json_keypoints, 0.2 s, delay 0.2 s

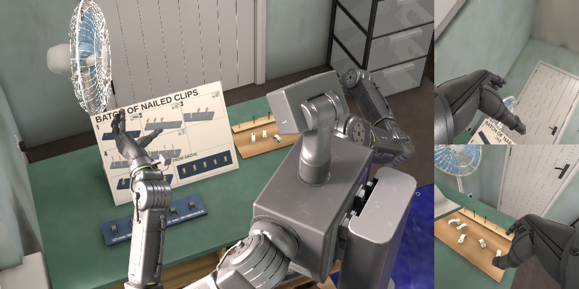R 303 -620 116, 24 38 -89, 85 -53 0, 35, tips 13 7 104, 13 72 105, 5 37 62, -9 34 56, -18 33 51. L 483 35 525, 28 -96 -5, -89 -24 -38, 81, tips 13 10 103, 18 -89 104, 3 -89 105, -11 -90 102, -24 -88 86. Base. Camera -256 835 1550, 38 -58 -72, -86 -51 -4
{"right": {"points": [274.6, -666.3, 222.9, 280.2, -605.7, 115.9, 326.7, -635.1, 115.8], "thumb": [12.8, 6.6, 104.5], "index": [12.9, 71.8, 105.1], "middle": [5.1, 36.6, 62.3], "ring": [-8.6, 33.6, 55.8], "little": [-18.2, 32.6, 50.5]}, "left": {"points": [449.3, 150.3, 531.5, 437.8, 23.2, 506.2, 527.6, 47.2, 544.5], "thumb": [12.6, 10.3, 103.3], "index": [17.8, -89.0, 104.3], "middle": [3.3, -89.5, 105.3], "ring": [-10.6, -90.1, 102.1], "little": [-23.6, -87.9, 85.7]}, "base": [0.0, 0.0, 0.000]}

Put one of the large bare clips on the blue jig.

{"right": {"points": [300.8, -667.1, 165.3, 300.7, -620.9, 53.5, 330.8, -631.5, 53.6], "thumb": [12.6, 17.9, 103.7], "index": [13.4, 60.4, 104.3], "middle": [5.0, 36.6, 61.3], "ring": [-8.6, 33.6, 54.3], "little": [-17.6, 32.6, 49.5]}, "left": {"points": [449.2, 150.3, 531.3, 437.7, 23.2, 506.2, 527.5, 47.2, 544.6]}}
